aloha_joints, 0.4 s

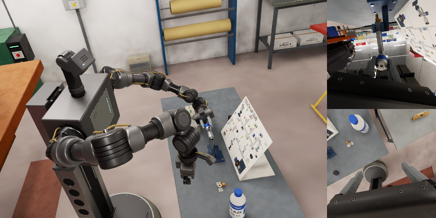R joints 125 28 -121 94 -75 30 152, 553 -258 1075, 0 0 -100, 0 -100 0, 110. L joints 41 50 -61 71 -20 57 24, 583 267 879, 28 -96 1, 90 26 35, 31. Torso joints 716. Base. Camera 681 -961 1967, -21 77 -61, 98 17 -12
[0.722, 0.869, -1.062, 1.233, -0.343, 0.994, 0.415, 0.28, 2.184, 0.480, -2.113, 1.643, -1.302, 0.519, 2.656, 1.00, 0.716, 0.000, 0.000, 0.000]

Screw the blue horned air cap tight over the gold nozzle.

[0.722, 0.869, -1.062, 1.233, -0.343, 0.994, 0.415, 0.39, 2.185, 0.480, -2.113, 1.644, -1.302, 0.519, 2.656, 1.00, 0.716, 0.000, 0.000, 0.000]
